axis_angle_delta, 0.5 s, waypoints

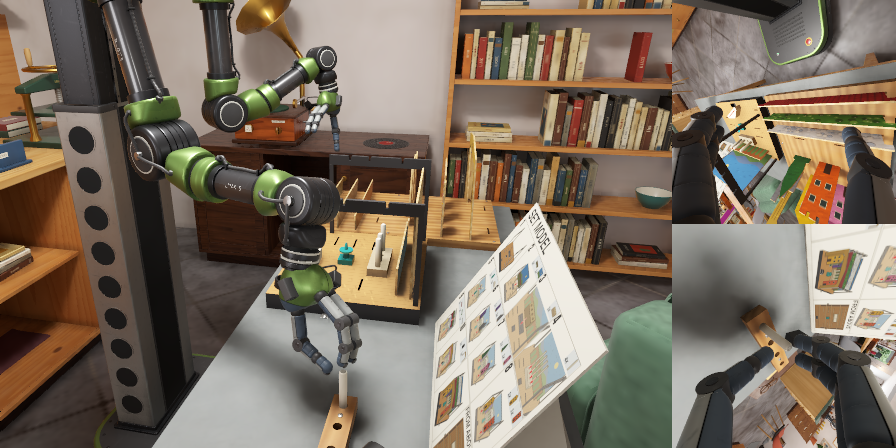R 533 -494 73, 51 -45 -73, 77 -14 62, 22, tips 0 -20 146, 12 19 147, -12 19 147. L 318 379 201, 0 -56 -83, 36 77 -52, 126, tips 0 75 146, 12 -74 147, -12 -75 147. Base. Camera 658 -1084 529, -19 91 -38, 98 20 0

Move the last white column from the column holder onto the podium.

right position: 0.5 -0.4 0.4; rotation: -0.14 0.63 0.77 36.6; thumb: 0.0 0.0 0.0; index: 0.0 0.0 0.0; middle: 0.0 0.0 0.0
left position: 0.0 0.0 0.0; thumb: 0.0 0.0 0.0; index: 0.0 0.0 0.0; middle: 0.0 0.0 0.0
base: 0.0 0.0 0.0
